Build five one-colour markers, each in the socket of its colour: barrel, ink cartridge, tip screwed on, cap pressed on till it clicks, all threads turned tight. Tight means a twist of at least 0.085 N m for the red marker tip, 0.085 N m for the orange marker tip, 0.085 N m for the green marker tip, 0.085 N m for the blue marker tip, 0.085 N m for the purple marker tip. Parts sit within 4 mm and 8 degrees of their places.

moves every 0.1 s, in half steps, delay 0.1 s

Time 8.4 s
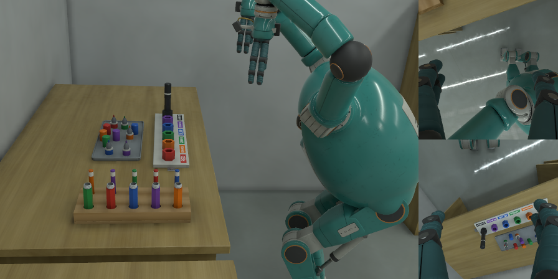C524 R534583632500600500477500403126t500425646i512574647m488574647e558556696 L537585558500600500523500597126t500575645i512426647m488426647e584564513

hold
R502494499e485512497 L502494499
R502478499e478508492 L503478500e502482499
R502462499e491482492 L503462500e503466500
R503452500501500502500e505460493 L502454499501500502500e503458500
R503454500e509456495 L500454500e500456500
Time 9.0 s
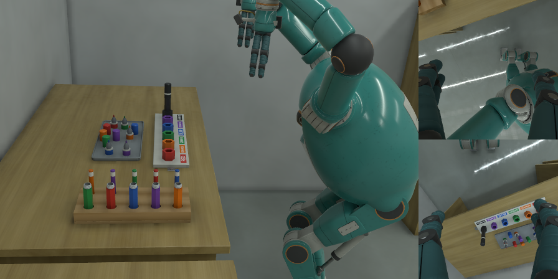C524 R534576632500600500477500403126t500425646i512574647m488574647e556555694 L537579558500600501523499597126t500575645i512426647m488426647e584560513

R498464501500500500500e506460501 L498462501500500500500e497458500
R494480502e503474503 L496478501499500498500e496470498
R496494501499500498500 L496494501
R497502500
hold
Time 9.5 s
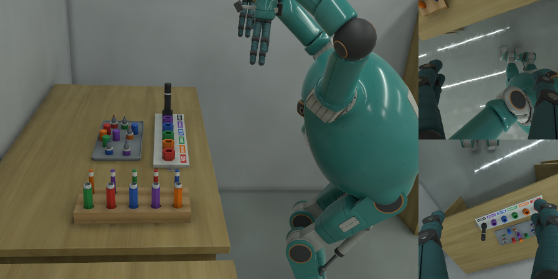C524 R534570632500600500477500403126t500425646i512574647m488574647e557547694 L537573558500600500524500597126t500575645i512426647m488426647e584551513

hold
hold
L500500500
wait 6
B501503502
B503507504
B505511506
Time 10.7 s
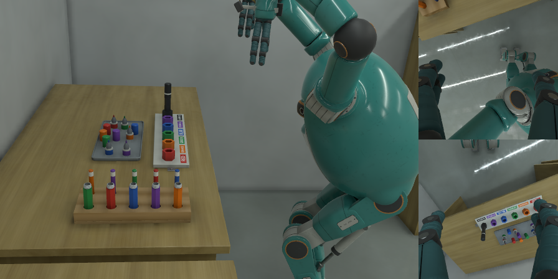C524 R534570632500600500478500403126t500425646i512574647m488574647e556547694 L537572558500600500523500597126t500575645i512426647m488426647e584551513

B507514508
B509517509
B510520511
B511523513
B512526515
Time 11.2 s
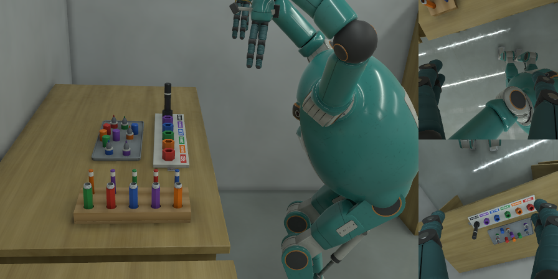C524 R527570622500600500481500402126t500425646i512574647m488574647e548547685 L533572548500600500520500598126t500575645i512426647m488426647e581551505

B514529516
B515532518
B515533519
B516535520
B517536520
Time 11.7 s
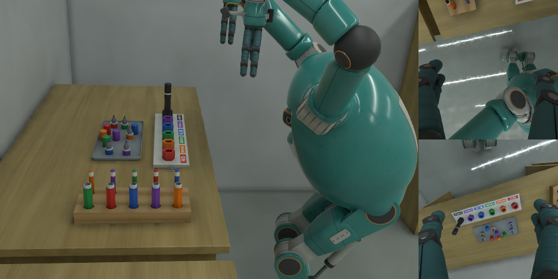C524 R517570602500600500487500401126t500425646i512574647m488574647e534547665 L527573528500600500514500599126t500575645i512426647m488426647e578551488

B518538521
B518538522
B518539522
B518539522
B518539522
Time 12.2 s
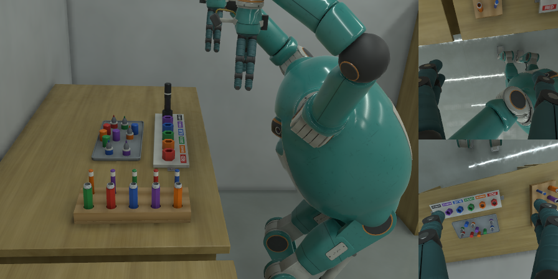C524 R505570575500600500495500400126t500425646i512574647m488574647e517547640 L521573502500600500506500600126t500575645i512426647m488426647e576551466

B518539522
B517538521
B517536520
B516534519
B515532518
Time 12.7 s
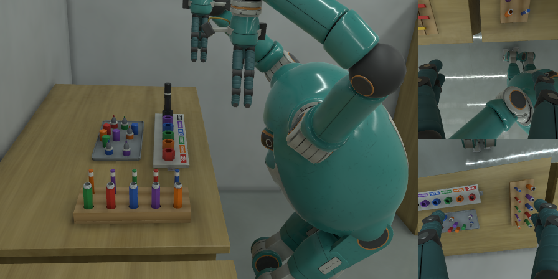C524 R496570547500600500503500400126t500425646i512574647m488574647e502547613 L518573476500600500498500600126t500575645i512426647m488426647e575551445

B514530517
B513528516
B512525515
B511522513
B510519511
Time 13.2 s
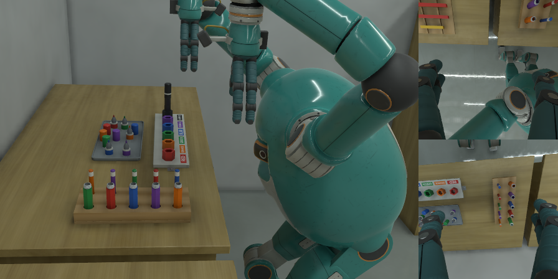C524 R490570525500600500510500400126t500425646i512574647m488574647e492547591 L517573455500600500491500600126t500575645i512426647m488426647e575551428

B508516509
B506513507
B504509505
B502506503
hold
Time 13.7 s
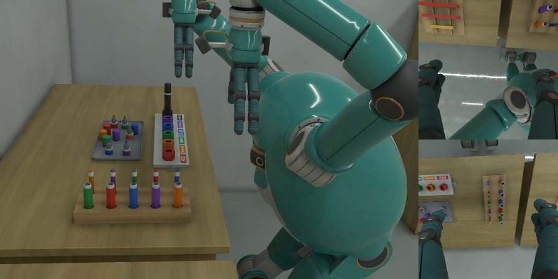C524 R487570513500600500513500401126t500425646i512574647m488574647e488547579 L516573445500600501488499599126t500575645i512426647m488426647e576551419

hold
hold
hold
hold
R499500498t500501500i500499500m500499500 L495500497
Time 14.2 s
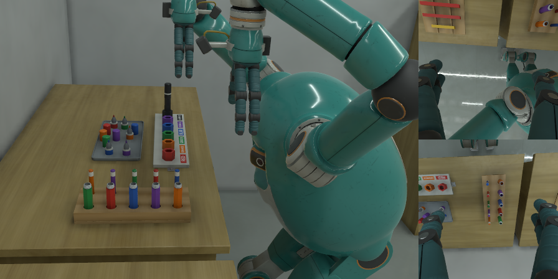C524 R488570513500600500513500401126t500425646i512574647m488574647e488547579 L516572444500600500488500599126t500575645i512426647m488426647e576551419

R495502497500502500500t500509500i500491500m500491500 L475500485500498500500
R488504494500506500500t500512500i500488500m500488500 L448500468500496500500
R482508491500506500500t500511500i500489500m500489500 L418504451500492500500
R480512491500506500500t500508499i500490499m500490499 L400512437500490500500
R474524487500510500500t500507500i500489500m500489500 L393518430500490500500
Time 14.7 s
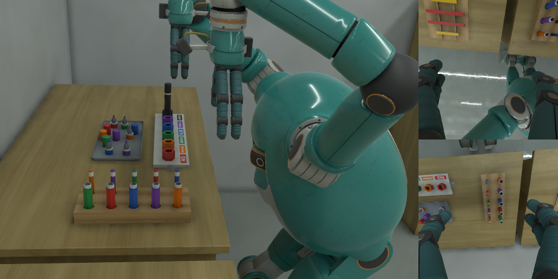C524 R485571511500600500510500400109t500436646i512562647m488562647e487548578 L506573438500600500485500599126t500575645i512426647m488426647e570549420

R469536484498514501500t500506500i500489500m500489500 L394522427501488502500
R465544482498514501500t500506500i500488500m500488500 L395526425500486503500
R463548483500514500500t500507500i500489500m500489500 L399530420498484501500e410508517
R465550482499514498500t500508500i500489500m500489500 L410538416498480501500e411520511
R464554481498514501500t500508500i500488500m500488500 L429548413500476503500
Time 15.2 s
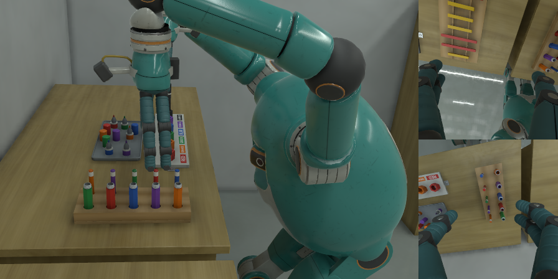C524 R477580507500600500498500400083t500446646i512546647m488546647e484553576 L478579417501600501473500596126t500575645i512426647m488426647e547547425

R464554481498514501500t500509500i500488500m500488500 L472552425500476503500
R466552484498512501500t500509500i500488500m500488500 L514548442498476501500
R470548486498512501500t500509500i500488500m500488500e491518495 L551540464498478501500e564510458
R476542486500510500500t500510500i500489500m500489500 L571534483498482501500e587514452
R477536488500508500500t500512500i500494500m500494500 L576530492498486501500
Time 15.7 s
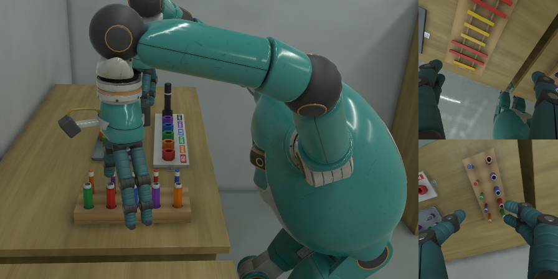C524 R467595502500600498486498401054t500459646i512530647m488530647e479559574 L475592399500600500452500588126t500575645i512426647m488426647e544552420

R480530491498508501500t500512500i500496500m500496500 L566524495500490500500
R484524493498506501500t500512500 L555518501502492499500e554544459
R486522493500506500500t500504499i500495499m500495499 L551514505500494500500
R486522493500506500500i500499500m500499500 L551512505499494498500
R486526493500506500500t500503500 L556514506499494498500
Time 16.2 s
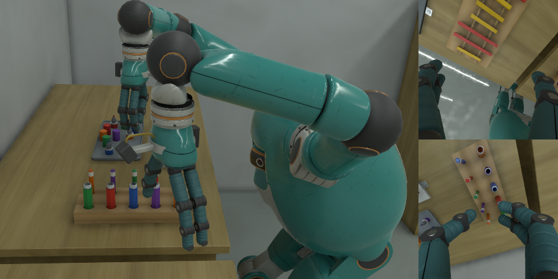C524 R462603500500600498479498402030t500474646i512522647m488522647e478564572 L492599399500600500444500583126t500575645i512426647m488426647e563562408

R480536491500508500500t500503500 L576520510500492500500
R476542489498508501500 L593524512500490500500
R474546487498510501500 L608528515502490499500
R473554486498512501500 L616532519502490499500e613516534
R473554486500510500500 L599532517502490499500e596556507
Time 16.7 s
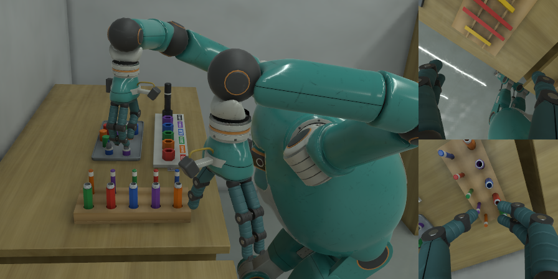C524 R457613497499600498471497404028t500476645i512521647m488521647e476569569 L514604402500600500438500579126t500575645i512426647m488426647e587558416

R476548486500508500500 L573530513e564580484
R480546488500508500500 L550526508500496497500e538584474
R481544492498508501500 L527516504e516558479
R486542496
R491540495500504500500
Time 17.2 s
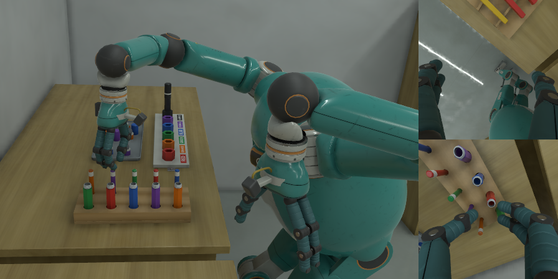C524 R451626494499600497463497407028t500476645i512521647m488521647e474577566 L532612406500600500434500575126t500575645i512426647m488426647e603575414

R492536496e498512494 L500498500
R495522497
hold
hold
R498500501
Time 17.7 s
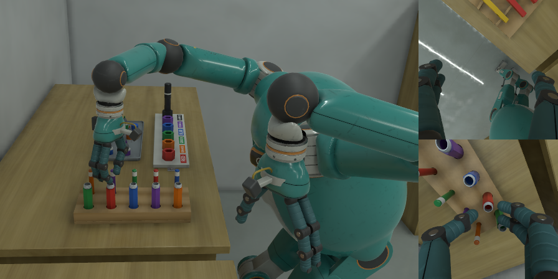C524 R449634493499600497462497408028t500476645i512521647m488521647e473580565 L532612406500600500434500575126t500575645i512426647m488426647e603575414

hold
hold
R500510500500502500500
R500520500
R500530500498502501500
R500536500
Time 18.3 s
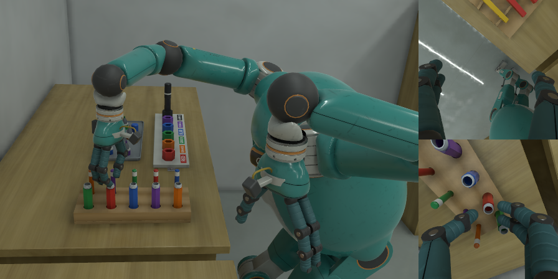C524 R449636493499600497461497408028t500476645i512521647m488521647e473581565 L532612406500600500434500575126t500575645i512426647m488426647e603575414

R500534503
R500526500t500504500i500495500m500495500
R500514500t500505500
R500508500i500494500m500494500
Rt500505500i500494500m500494500
